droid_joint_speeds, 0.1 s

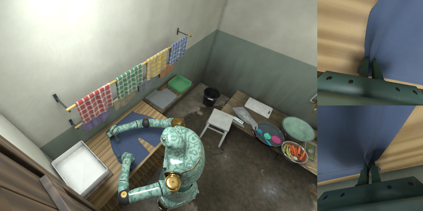R joints 78 14 -55 59 56 -102 98, 735 -207 818, 45 -28 -85, 54 84 1, 8. L joints 103 28 -102 110 108 -90 77, 476 80 815, 7 -5 -100, -53 -85 0, 10. Torso joints 214. Base. Camera 195 580 2275, 7 -64 -76, -99 -15 4

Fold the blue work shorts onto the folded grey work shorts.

[-0.02, 0.04, 0.01, 0.07, 0.01, -0.05, 0.00, 0.94, 0.03, -0.05, -0.01, -0.02, 0.06, -0.03, 0.04, 0.95, 0.000, 0.000, 0.000, 0.00]
